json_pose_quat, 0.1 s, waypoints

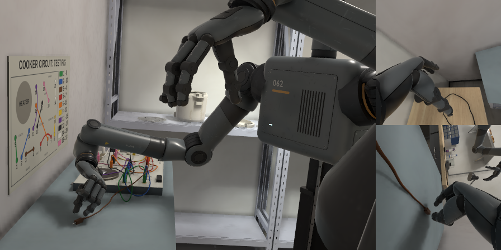R 554 -334 39, 58 37 -72, -34 92 20, 7, tips 16 30 124, 25 63 125, 6 44 74, -13 40 67. L 547 184 416, 0 0 -100, -100 0 0, 96, tips 17 13 122, 29 -106 123, 6 -107 125, -18 -107 121. Base. Camera 878 639 468, -55 -82 -17, -84 54 8
{"right": {"position": [0.554, -0.334, 0.039], "rotation": [0.339, -0.127, 0.919, 0.156], "gripper": 0.007, "thumb": [0.016, 0.030, 0.124], "index": [0.025, 0.063, 0.125], "middle": [0.006, 0.044, 0.074], "ring": [-0.013, 0.040, 0.067]}, "left": {"position": [0.547, 0.184, 0.416], "rotation": [0.000, 0.707, -0.707, 0.000], "gripper": 0.096, "thumb": [0.017, 0.013, 0.122], "index": [0.029, -0.106, 0.123], "middle": [0.006, -0.107, 0.125], "ring": [-0.018, -0.107, 0.121]}, "base": [0.000, 0.000, 0.000]}

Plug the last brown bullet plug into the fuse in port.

{"right": {"position": [0.554, -0.335, 0.025], "rotation": [0.338, -0.124, 0.920, 0.155]}}
